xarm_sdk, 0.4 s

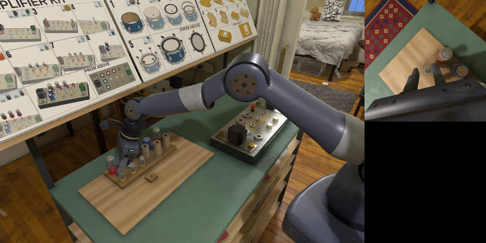R 593 469 92, 9 40 -91, 97 -24 -1, 33. Base. Camera -27 611 647, 71 -46 -54, -56 -83 -2
arm.set_servo_cartesian([593.0, 469.2, 92.3, -179.6, -24.3, 76.1])
arm.set_gripper_position(258)
base.move(0.0, 0.0, 0.0)

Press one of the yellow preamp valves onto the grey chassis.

arm.set_servo_cartesian([593.8, 467.2, 92.9, -179.6, -24.3, 76.1])
base.move(0.1, 0.0, 0.0)
